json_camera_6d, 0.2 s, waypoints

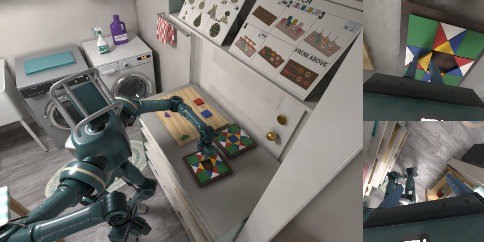R -179 376 729, 0 70 71, -19 70 -69, 110. L 133 206 1269, -1 70 71, 42 65 -63, 29. Base. Camera 1099, 0 -70 -72
{"right": {"position": [-0.179, 0.376, 0.729], "rotation": [0.982, 0.136, -0.130, -0.188, 0.702, -0.687], "gripper": 0.110}, "left": {"position": [0.133, 0.206, 1.269], "rotation": [0.907, -0.297, 0.299, 0.421, 0.651, -0.632], "gripper": 0.029}, "base": [0.000, 0.000, 0.000]}

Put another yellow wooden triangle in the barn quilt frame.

{"right": {"position": [-0.179, 0.376, 0.729], "rotation": [0.982, 0.135, -0.130, -0.188, 0.702, -0.687], "gripper": 0.110}, "left": {"position": [0.133, 0.210, 1.273], "rotation": [0.907, -0.297, 0.300, 0.422, 0.650, -0.631], "gripper": 0.027}, "base": [0.000, 0.000, 0.000]}
